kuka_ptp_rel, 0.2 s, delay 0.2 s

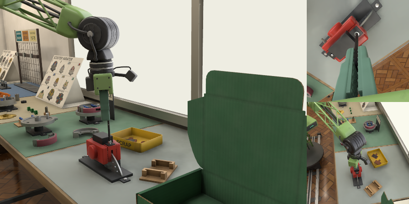R joints 6 45 68 1 66 155, 1023 -96 154, 2 1 -100, 33 -94 0, 4. Torso joints 538. Base. Camera 1285 -922 395, -15 97 -21, 99 15 -2

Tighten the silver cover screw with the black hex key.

PTP_REL {A1 0.01, A2 -0.15, A3 -0.18, A4 0.03, A5 0.33, A6 -1.60}
GRIP(0.0)
